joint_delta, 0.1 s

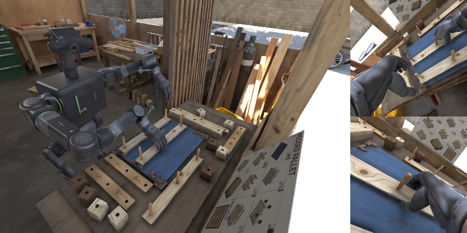R joints 89 13 -94 103 -142 89 -72, 511 42 51, 16 13 -98, 96 -23 12, 45, tips 15 16 124, 21 76 126, 4 76 126, -12 77 122, -28 72 109. L joints 98 77 -67 128 84 -80 38, 403 277 209, 0 0 -100, -97 25 0, 63, tips 15 -8 124, 21 -85 126, 3 -86 125, -12 -86 121, -27 -88 109. Torso joints 248. Base. Camera 818 -570 726, -28 77 -58, 92 38 5

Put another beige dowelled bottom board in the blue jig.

R498502499508495502507485t501522496i500488498m501493498r500497500l500499500 L500501500500500500500501t500499500i500500500m500500500r500500500l500500500 B500500500
